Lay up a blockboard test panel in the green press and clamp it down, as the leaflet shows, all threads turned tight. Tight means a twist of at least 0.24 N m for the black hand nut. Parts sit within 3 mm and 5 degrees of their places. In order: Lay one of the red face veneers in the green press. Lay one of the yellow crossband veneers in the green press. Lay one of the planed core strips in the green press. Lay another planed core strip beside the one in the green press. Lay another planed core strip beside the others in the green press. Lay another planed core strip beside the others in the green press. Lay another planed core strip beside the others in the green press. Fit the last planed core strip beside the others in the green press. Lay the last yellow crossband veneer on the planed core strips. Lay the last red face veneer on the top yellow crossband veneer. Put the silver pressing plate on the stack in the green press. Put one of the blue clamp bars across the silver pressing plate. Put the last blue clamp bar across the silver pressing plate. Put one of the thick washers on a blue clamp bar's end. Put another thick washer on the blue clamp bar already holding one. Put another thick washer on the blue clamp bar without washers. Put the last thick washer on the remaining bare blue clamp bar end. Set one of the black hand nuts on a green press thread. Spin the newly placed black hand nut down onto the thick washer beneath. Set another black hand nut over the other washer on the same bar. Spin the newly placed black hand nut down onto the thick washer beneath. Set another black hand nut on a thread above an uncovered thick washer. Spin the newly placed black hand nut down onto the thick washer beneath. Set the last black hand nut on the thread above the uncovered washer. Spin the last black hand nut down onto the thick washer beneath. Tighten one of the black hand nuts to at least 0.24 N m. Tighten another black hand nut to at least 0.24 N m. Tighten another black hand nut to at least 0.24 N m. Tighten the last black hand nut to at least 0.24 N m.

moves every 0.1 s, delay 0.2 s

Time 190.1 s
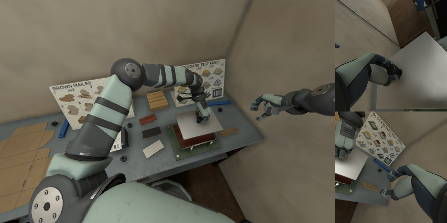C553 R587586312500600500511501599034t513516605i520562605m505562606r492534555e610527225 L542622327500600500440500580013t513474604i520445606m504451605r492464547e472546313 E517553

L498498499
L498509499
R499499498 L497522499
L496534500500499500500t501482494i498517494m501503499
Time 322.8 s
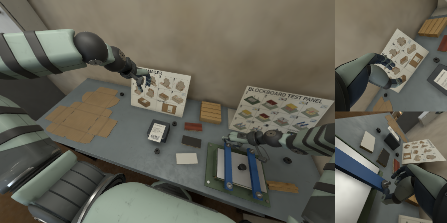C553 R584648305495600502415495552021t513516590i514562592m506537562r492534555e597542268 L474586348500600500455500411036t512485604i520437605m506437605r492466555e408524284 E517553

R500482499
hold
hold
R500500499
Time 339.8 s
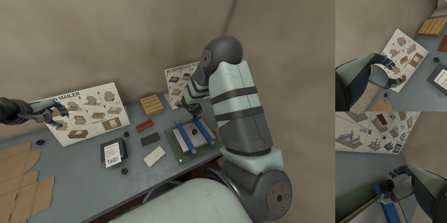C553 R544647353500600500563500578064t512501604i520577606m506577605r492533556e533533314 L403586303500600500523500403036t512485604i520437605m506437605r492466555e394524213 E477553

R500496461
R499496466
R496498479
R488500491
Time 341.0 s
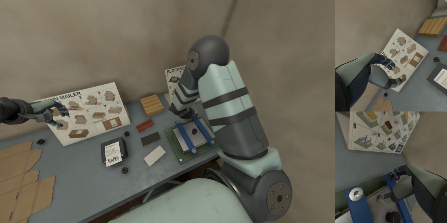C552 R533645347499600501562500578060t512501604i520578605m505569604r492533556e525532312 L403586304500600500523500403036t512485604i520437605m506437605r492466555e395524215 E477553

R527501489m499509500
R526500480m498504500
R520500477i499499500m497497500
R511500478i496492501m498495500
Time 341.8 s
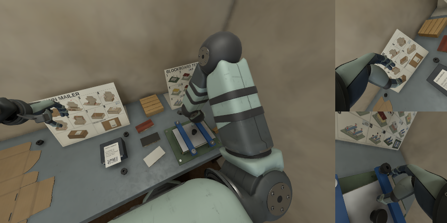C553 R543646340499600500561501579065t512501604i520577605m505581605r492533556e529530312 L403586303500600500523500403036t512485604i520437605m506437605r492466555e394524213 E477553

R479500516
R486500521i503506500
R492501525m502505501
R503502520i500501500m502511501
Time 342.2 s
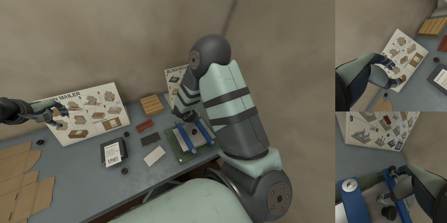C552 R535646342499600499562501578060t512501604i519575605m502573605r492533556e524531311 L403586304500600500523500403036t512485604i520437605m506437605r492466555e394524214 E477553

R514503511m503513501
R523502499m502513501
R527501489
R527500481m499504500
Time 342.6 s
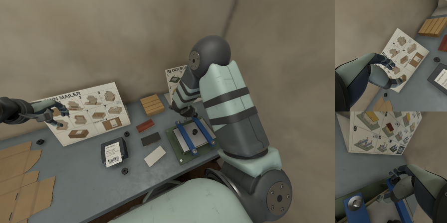C553 R535646349499600500562500579063t512501604i520578605m506575605r492533556e527532311 L404586304500600500523500403036t512485604i520437605m506437605r492466555e395523213 E477553

R521500477i499498500m497497500
R511500478i497492501m497496500
R500500482i498490501m497495500
R489500490i499494501m499495500
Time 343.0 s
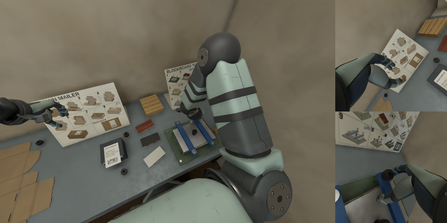C553 R543646343499600500561501579071t512501604i522585604m508584605r492533556e530531311 L403586303500600500523500403036t512485604i520437605m506437605r492466555e394524212 E477553

R481500499i500498500
R479499508i500501500m500498500e490502498
R479499516i502503500
R486500521i503506500
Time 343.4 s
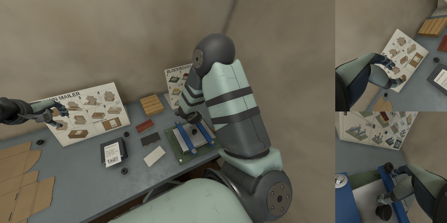C553 R540646339499600500562501579063t512501604i518574605m505578605r492533556e526531311 L403586304500600500523500403036t512485604i520437605m506437605r492466555e394524213 E477553

R492500524i502505500m502506500
R503502520i500501500m502511501
R514503511m502513501
R523503499m501512501
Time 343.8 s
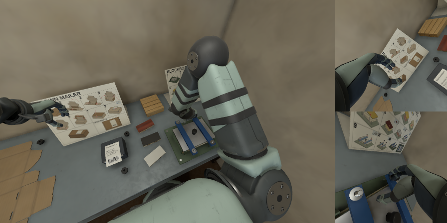C552 R532646347499600500562500578060t512501604i520578605m504569604r492533556e524532312 L403586304500600500523500403036t512485604i520437605m506437605r492466555e395524215 E477553

R527501489m500509500
R527500480m499504500
R521500477m498497500
R511500478i497492501m498495500
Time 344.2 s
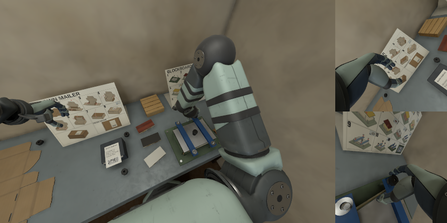C553 R539646347499600500561500579069t512501604i520579605m509586605r492533556e529532311 L404586303500600500523500403036t512485604i520437605m506437605r492466555e395523212 E477553

R500499482i497490501m498494500
R489499491i499494501
R481500499i500498500
R479500507i501501500
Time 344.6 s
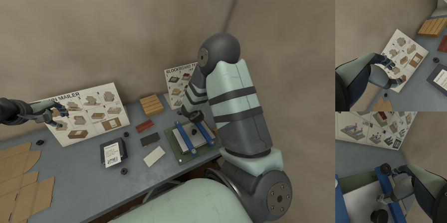C553 R543646340499600500561501579066t512501604i519577605m506581605r492533556e529531312 L403586303500600500523500403036t512485604i520437605m506437605r492466555e394524213 E477553

R479499516i502503500
R485499521
R492500525i502505500m502505500
R503503520i501501500m502511501
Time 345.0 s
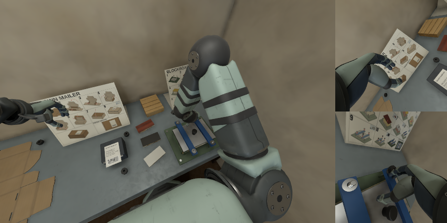C553 R535646342499600499562501578060t512501604i519574606m503573605r492533556e524532311 L403586304500600500523500403036t512485604i520437605m506437605r492466555e394524214 E477553

R514504512m502513501
R523502499m501511500
R527500488m500510500
R528500480
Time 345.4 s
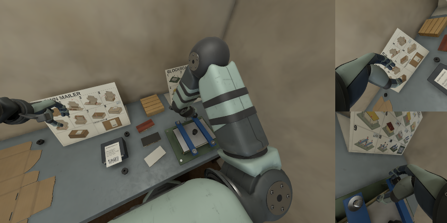C553 R534647349499600500562500579062t512501604i520578606m506574605r492533556e527533311 L403586304500600500523500403036t512485604i520437605m506437605r492466555e395523213 E477553

R524500476m494498500
R514500477i496494501m497495500
R502500480i495488502m499494500
R488499488i497490501m500495500
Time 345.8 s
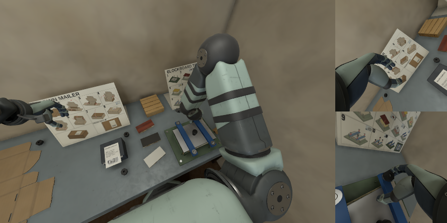C553 R543647343499600501561500579073t512501604i525588603m506585605r492533556e530531311 L403586303500600500523500403036t512485604i520437605m506437605r492466555e394524212 E477553

R480500497i499498500
R478500507i500501500m500498500
R479499514i502503500
R485496513i502504500
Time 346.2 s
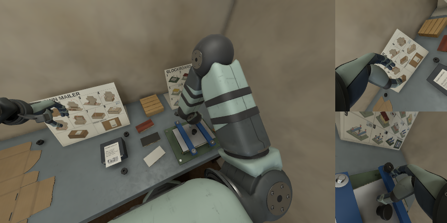C553 R540647339499600500561501579064t512501604i519575605m505579605r492533556e525532311 L403586304500600500523500403036t512485604i520437605m506437605r492466555e394524213 E477553

R489494512
R496497506i500501500m502504501
hold
Rm500501500
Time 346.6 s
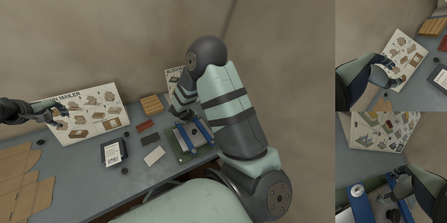C553 R532645343499600500562501578063t512501604i520577606m505576605r492533556e522531310 L403586304500600500523500403036t512485604i520437605m506437605r492466555e394524214 E477553

hold
Rm500499500
hold
R502500500
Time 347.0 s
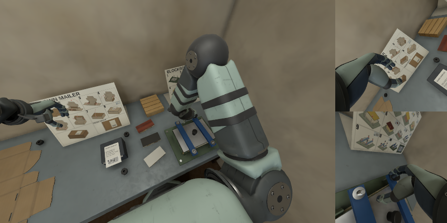C553 R531645344499600500562501579064t512501604i520578606m506578605r492533556e523531309 L403586303500600500523500403036t512485604i520437605m506437605r492466555e394524213 E477553

hold
R502500500m499501500
hold
hold
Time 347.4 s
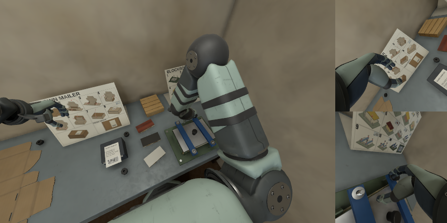C553 R532645344499600500562501579064t512501604i520578606m506577606r492533556e523531309 L403586303500600500523500403036t512485604i520437605m506437605r492466555e394524213 E477553

R502489499m499502499
R499478498500498500500t500502500i500499500m500499500
R488478496500494500500t500505500i500496500m500495500
R476485495500490500500i500492500
R462495494500486500500t500505500i500496500m500495500
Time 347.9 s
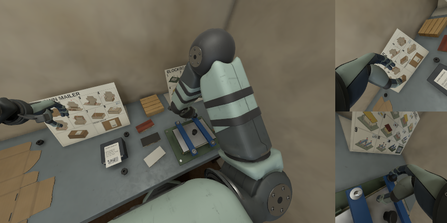C553 R531640344499600500561501580064t512501604i520578606m505577605r492533556e525526306 L403586303500600500523500403036t512485604i520437605m506437605r492466555e394524213 E477553

R453504492500481500500t500505500i500496500m500495500
R450510492500478500500t500505500i500496500
R450512491500476500500t500503500i500498500m500499500
R451512491500475500500t501509499i500495499m500496499r500501498e483513500
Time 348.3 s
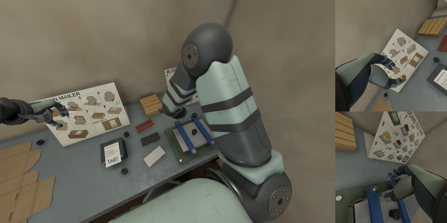C553 R516638341499600500542501591052t512507604i520572606m505571605r492533556e518524301 L403586304500600500523500403036t512485604i520437605m506437605r492466555e394524213 E477553

R451512491500474500500t500501500i500499500m500499500r500501500e493515508
R451513491500473501500e494516508
R452513491500472501500r500500501e495516509
R451512491500472500500e497517511
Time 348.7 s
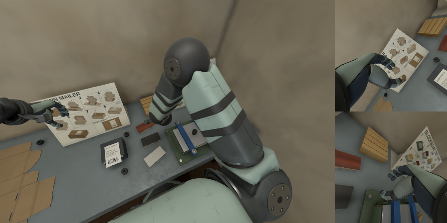C553 R496642338500600499510501600042t513513604i520567605m505567605r492534555e511530301 L403586303500600500523500403036t512485604i520437605m506437605r492466555e395524213 E477553

R450512491500473500500e494517508
R451512491500473500500e494519508
R451512491500474501500e496521510
R451512491500475501500e495525510
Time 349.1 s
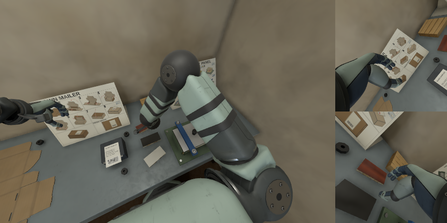C553 R470649333500600500463500593045t513511604i520568606m505568605r492534555e508537304 L403586303500600500523500403036t512485604i520437605m506437605r492466555e394524213 E477553

R452512491500477500500e493526507
R454511491500480500500e491528505
R459509492500483501500e491528504
R470506493500488501500e494523503
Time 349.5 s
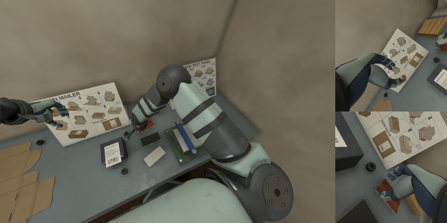C553 R448654330500600500432500573045t513511604i520568606m505568605r492534555e505547307 L403586303500600500523500403036t512485604i520437605m506437605r492466555e395524213 E477553

R482504495500493501500e498517503
R492502498e499511502
R497500499500499500500e499505500
hold
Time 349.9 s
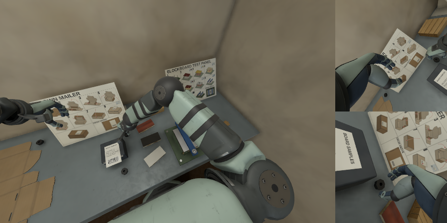C553 R435658327500600500420500560045t513511604i520568606m505568605r492534555e502557309 L404586303500600500523500403036t512485604i520437605m506437605r492466555e395524213 E477553

hold
hold
R501503501500507501500
R501507502500514501500e495514499
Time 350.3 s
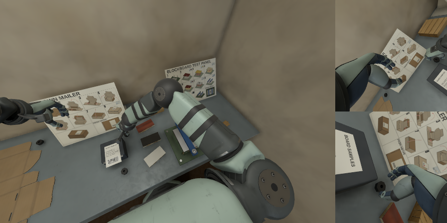C553 R433658327500600500419500558045t513511604i520568606m505568605r492534555e502558309 L403586303500600500523500403036t512485604i520437605m506437605r492466555e395523213 E477553

R501508501501517500500e496520500
R502508502501517500500e497521500
R502509501500516500500e495523499
R502510501500514500500
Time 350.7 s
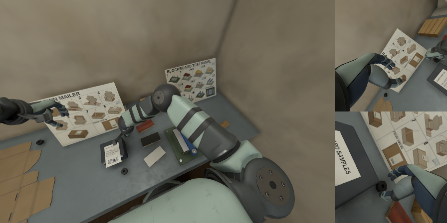C553 R433661328500600500432500573045t513511604i520568606m505568605r492534555e500563309 L403586303500600500523500403036t512485604i520437605m506437605r492466555e395523213 E477553

R501513501500509500500
R501514500e497517497
R501509499e500511501
Re500504501
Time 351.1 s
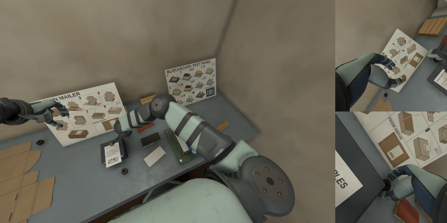C553 R433667329500600500446500584045t513511604i520568606m505568605r492534555e498571307 L404586303500600500523500403036t512485604i520437605m506437605r492466555e395524213 E477553

hold
Rt500502500i500498500m500498500
Rt500506500i500495500m500495500
Rt500509500i500492500m500491500
Rt500511500i500490500m500490500
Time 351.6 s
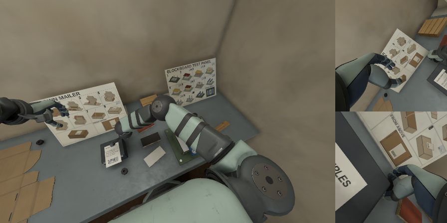C553 R433668328500600500446500584044t513511604i520568606m505568605r492534555e498574307 L404586303500600500523500403036t512485604i520437605m506437605r492466555e395523213 E477553

Rt500511500i500489500m500489500
Rt500502499i500498499m500499499
Rt501510497i499497498m500497497r500500498
Rt502517495i499495498m500494497
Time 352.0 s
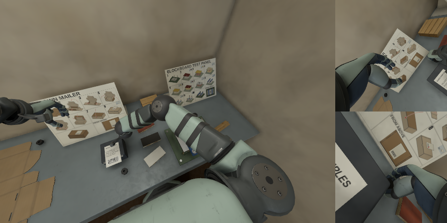C553 R433668328500600500446500584028t513519605i520559606m505559606r492534555e498574307 L404586303500600500523500403036t512485604i520437605m506437605r492466555e395523213 E477553

Rt501518495i499493498m500492497r500500498
Rt501517495i499491498m500490497r500500498
Ri499490498r500500498
Rr500500498
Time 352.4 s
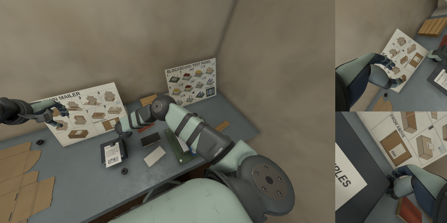C553 R433668328500600500446500584026t513521604i520559605m505560605r492534554e498574307 L404586303500600500523500403036t512485604i520437605m506437605r492466555e395523213 E477553

Rr500500498
hold
Rt501517495i498492498r500500498
hold
